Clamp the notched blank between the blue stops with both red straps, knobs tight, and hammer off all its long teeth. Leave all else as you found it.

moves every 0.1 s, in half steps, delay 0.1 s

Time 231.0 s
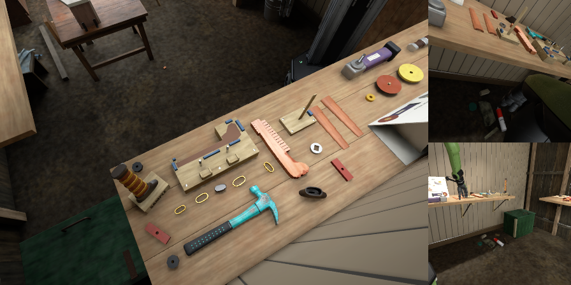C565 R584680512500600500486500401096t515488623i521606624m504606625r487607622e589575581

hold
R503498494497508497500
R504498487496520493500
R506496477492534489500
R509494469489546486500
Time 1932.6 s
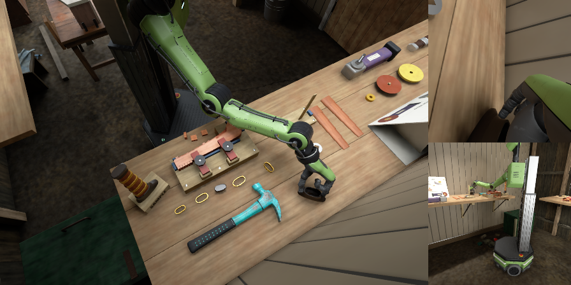C565 R582698297488577437599503485038t515510624i516583626m507544569r490541561e501664365

R503502500486486503500
R501502499490492502500
R500500500
R500500500500500500500
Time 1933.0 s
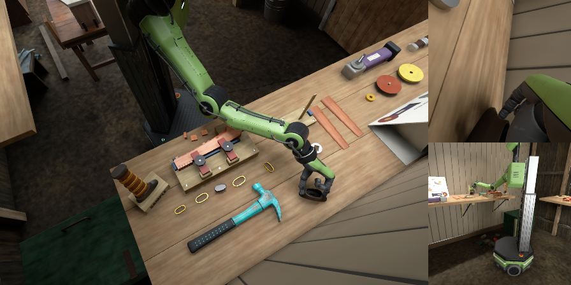C565 R582698297492572431600503492038t515510624i516583626m507544569r490541561e499666366

hold
Ri500497500
Rt500501500i500499500
Rt500499500i500501500
Rt500498500i500502500
Rt500496500i500503500
Rt500495500i500504500
Rt500494500i500506500m500500503r500499502
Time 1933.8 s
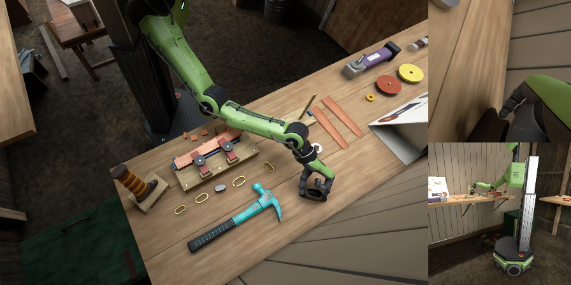C565 R582698297492572431600503491042t515508624i515586626m507544569r490541561e499666366

Rt500495500i500505500m500500504r500499504
Rm500500504r500499504
Rm500500503r500500503
R500496500t501498500i500503500
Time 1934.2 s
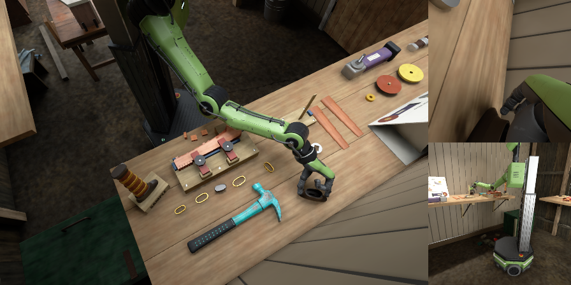C565 R582698297492572431600503491051t515502625i515592626m507544572r490540564e499666366

R499482501501502499500
R497466503500504497500t500496500i500504500
R497456506500506494500
R493454510503508494500
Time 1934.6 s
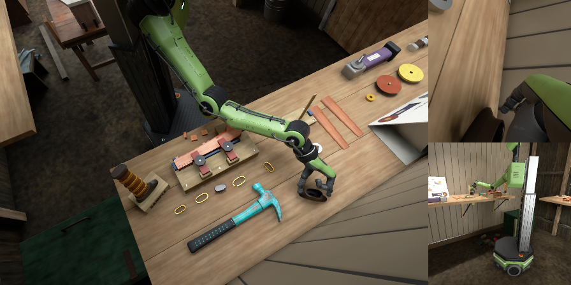C565 R582695297492572431599502490055t515499625i515595626m506544574r490540566e499666365

R482448522508514488500t500499500
R468442533514522485500
R459436544517526483500
R456434546517528483500
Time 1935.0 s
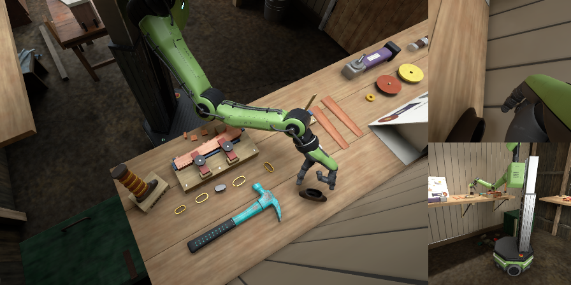C565 R578683303491578438597494478058t515497624i515597626m506544574r490540566e494668363

R460444542515524484500
R468456533512518487500
R482476519507512493500
hold
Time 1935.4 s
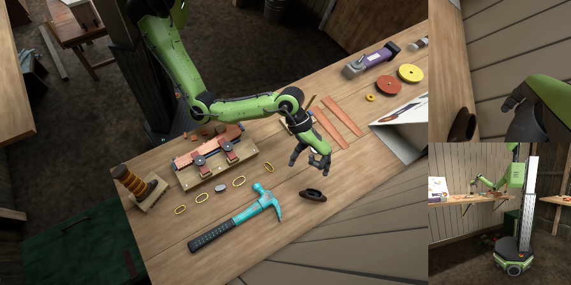C565 R570672311491584447592486462058t515497624i515597626m506544574r490540566e491669362

hold
hold
R500496500
R499484501e500488500
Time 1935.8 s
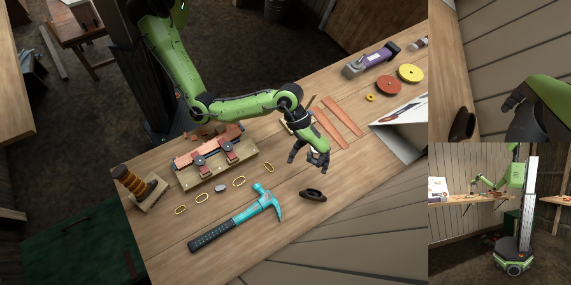C565 R570672311491585447591486461058t515497624i515597626m506544574r490540566e491669362

R500470500e500472500
R500456500e500458500
R500446500e503452500
R501450501e501454499
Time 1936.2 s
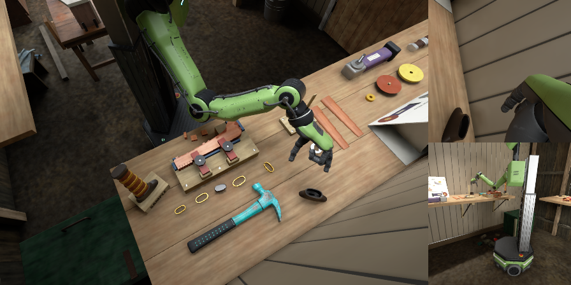C565 R570666311490584447591486461058t515497624i515597626m506544574r490540566e491664361

R501454501e500456500
R500458500e500458500
R500458500e499458499
R499460501e497460500
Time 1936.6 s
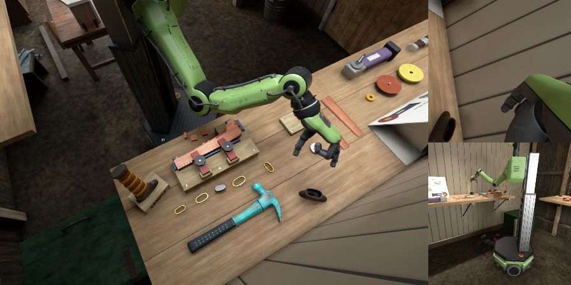C565 R570654311490584447591486461058t515497624i515597626m506544574r490540566e492652361

R499458501e497458500
R500458500e497458500
R500464500e497460500
R500480500e496472502
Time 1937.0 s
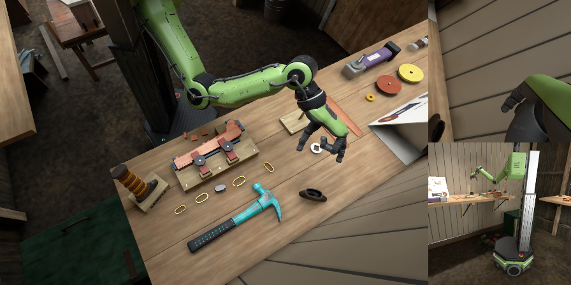C565 R570646311491584447591486461058t515497624i515597626m506544574r490540566e491643361

hold
hold
hold
R501496501
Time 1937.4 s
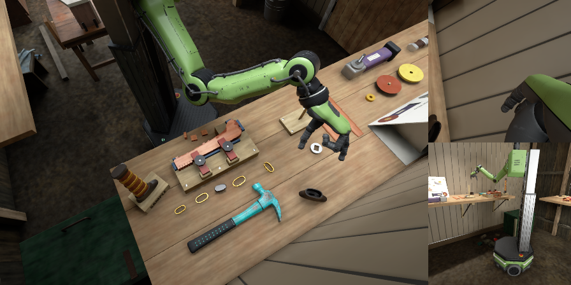C565 R570645311490584447591486461058t515497624i515597626m506544574r490540566e491642362

hold
R496498513500500497500
R490502534503502494500
R480504561507504490500
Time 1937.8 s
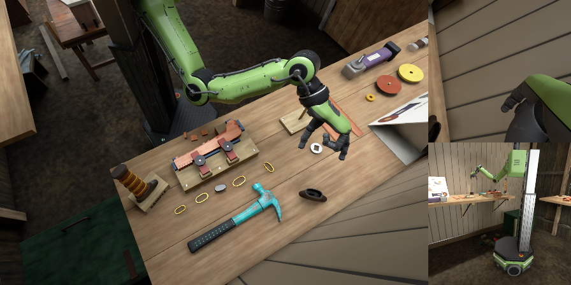C565 R570644313492585448591485461058t515497624i515597626m506544574r490540566e490643362

R470504584512506487500
R457504597515508484500
R450506602515508484500
R446508600517508485500
